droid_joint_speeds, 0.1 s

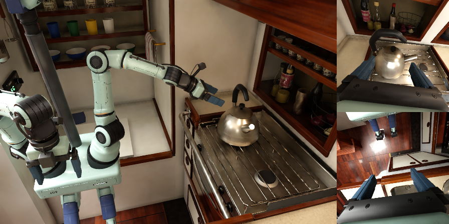R joints -51 24 -2 65 -19 100 46, 294 45 241, 0 0 -100, 0 100 0, 94. L joints 42 -33 -24 115 -60 21 -126, 0 652 245, 10 86 -50, 99 -12 0, 94. Torso joints 264. Camera 825 254 771, -81 18 -56, 23 97 -2

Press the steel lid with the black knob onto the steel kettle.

done
